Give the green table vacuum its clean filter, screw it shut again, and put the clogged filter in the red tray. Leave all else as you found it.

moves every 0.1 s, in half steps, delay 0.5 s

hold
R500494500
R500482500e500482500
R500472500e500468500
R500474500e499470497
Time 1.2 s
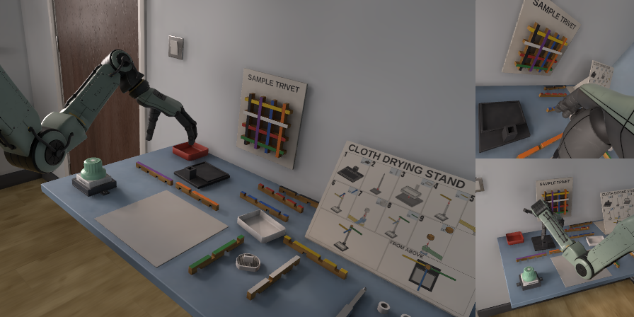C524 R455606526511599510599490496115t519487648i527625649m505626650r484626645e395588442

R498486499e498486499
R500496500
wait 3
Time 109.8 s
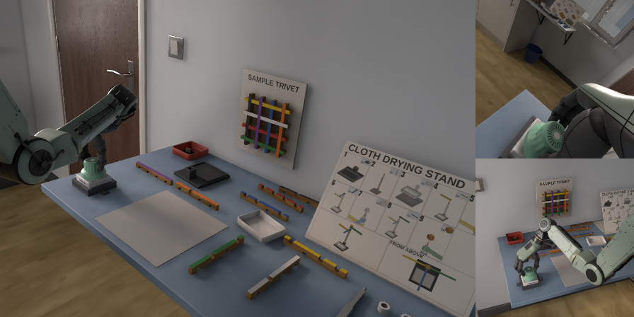C524 R395633521500600499427501568045t518522648i531587650m508587650r487548575e391590425

R498500499501564498500
R498502499501562498500t505533492r500501497
R498502499500562500500
R498502499498562499500
R498502499498560499500t505533491r500502499
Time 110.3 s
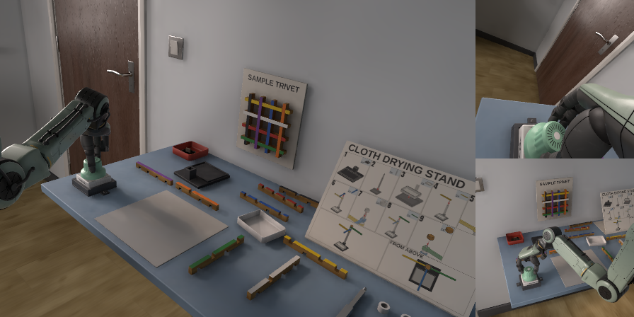C524 R395633522499600499487501599045t518522648i531587650m507586650r487549571e384595411

R498500499499560497500
R498500499498564499500
R497500501498566499500
R497500501498570499500
R497500501498576499500
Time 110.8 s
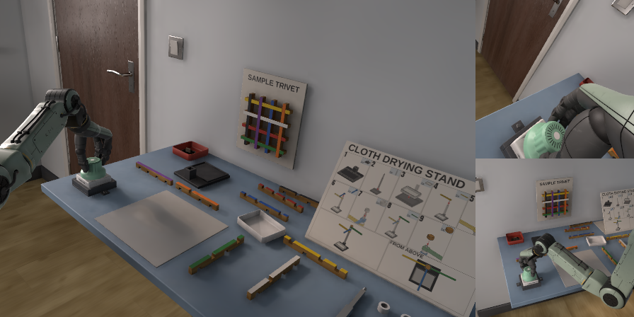C524 R395633521499600500544500590045t519522649i531587650m508586650r487551568e380595409

R497500501498576499500
R497500501498570499500
R497500501497562501500
R497500501497552501500
R498500503497540501500
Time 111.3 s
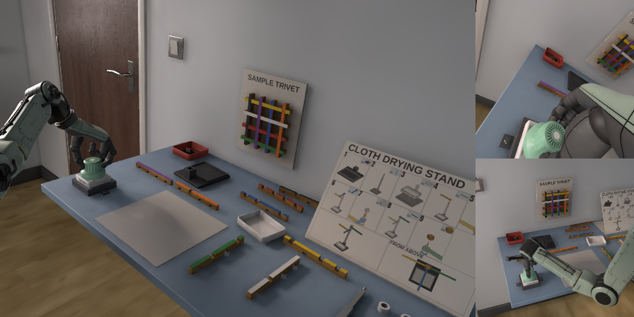C524 R395633521499600501590500544045t519522648i531587650m508586650r487552567e377593419

R498500503497522501500
hold
hold
Rt503524495i499487497m500488496
R497500501t501507499i500496499m500496499
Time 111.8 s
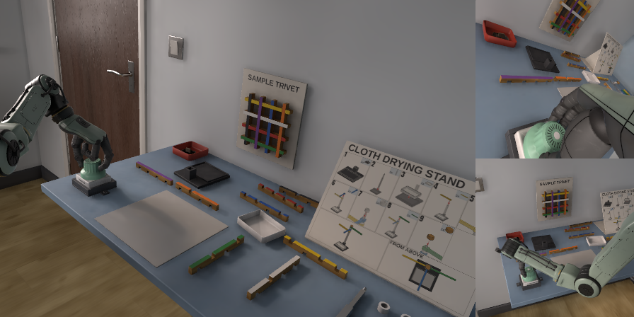C524 R395633521500600500600500491045t519522648i531587650m508586650r487552567e374587435

Rt500499500i500501500m500501500
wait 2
Rt500499500i499500500m500501500
R499500502500500500500t500497500i500503500m500503500
Rt500494500i500507500m500507500r500498504
Rt500497500r500499506
Ri500502500m500503500r500499506
R501500498500492500500t501501500r500499506
R500500500500466500500r500498505
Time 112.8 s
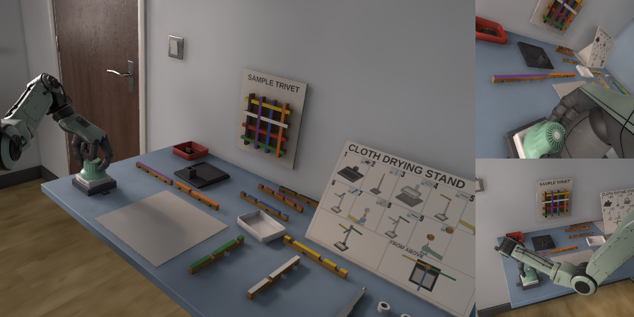C524 R395633521500600500599500488051t519520649i530590650m508590650r487552567e374587436

R500500500500440500500r500498505
R501498498500428500500t500501500
R501498498502428501500t500502500i500498500m500497500
R501500498502438501500t500505500i500495500m500494500
R501500498503452499500i500495500
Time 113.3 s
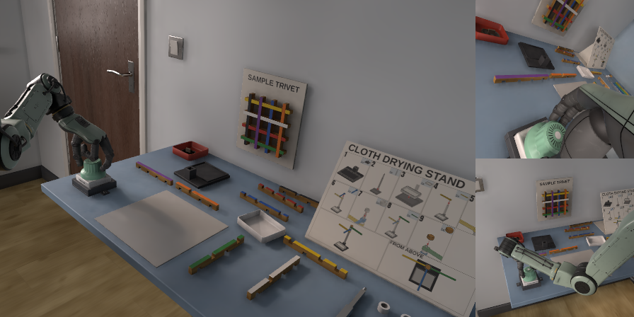C524 R394633522500600500600500494060t519517649i531595650m508595650r487550576e374588433

R500500500503474499500t500504500i500495500m500494500
Rt500499500i500495500m500498500
Ri500499500
R500502500500502500500t500513498i499495499m500493498r500500498
R500502500500510500500t501526495i499489498m500487496r500500496
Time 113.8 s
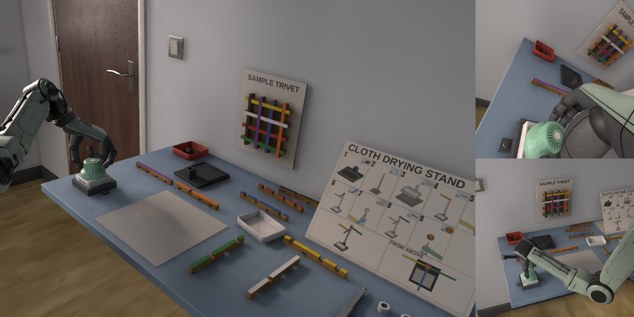C524 R395633521500600499585501553052t520520649i531592650m508591650r487548580e377594417

R498502499500518500500t502533492i499484497m500484495
R500500500500524500500t503532492m500484494r500500496
R500500500500528500500t503533491i498483496m499482494r500500497
R500500500500528500500r500500497
R500500500497526501500t505533491r500501497
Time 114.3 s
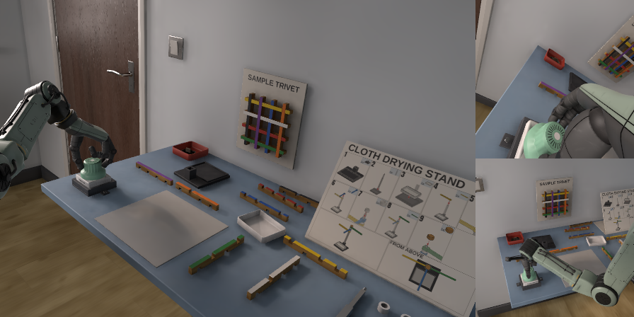C524 R395633521500600500582500558047t520522648i531588650m508588650r487548578e377594417

R498500499497522501500
R498500499500518500500r500501497
R499500497500512500500
Rt507533491r500501498
hold
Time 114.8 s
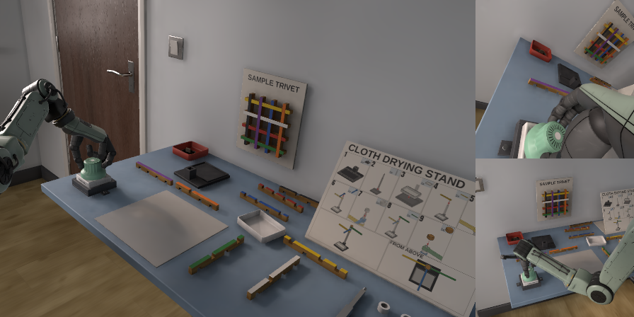C524 R395633522500600500593500537045t518523648i531587650m508588650r487548573e376592423

Rr500502498
Rt505523495i498488497m500487496r500501499
Rt501507499i499497499m500496499r500499500
Rt499500500i500501500m499500500r500499501
Rt500499500m499500500
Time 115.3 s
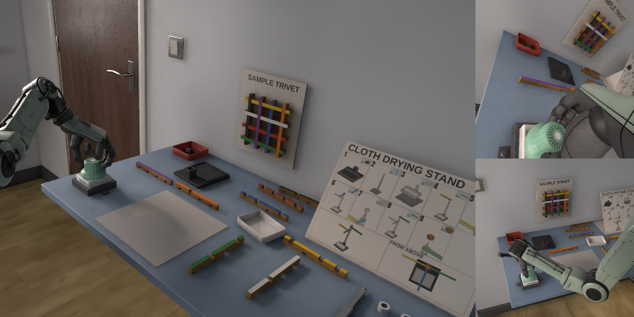C524 R395633522500600500596500526045t518523648i531587650m508588650r487550569e375591425

Rm500501500
Rt500499500i500501500
Rt500497500i500503500m500503500
Rt500494500i499506500m500506500r500499504
Rt501496500r500499506
Rt501499500i499502500m501501499r500499507
R500500500500492500500r500499506
R500500500500464500500t501501500m500499500r500499505
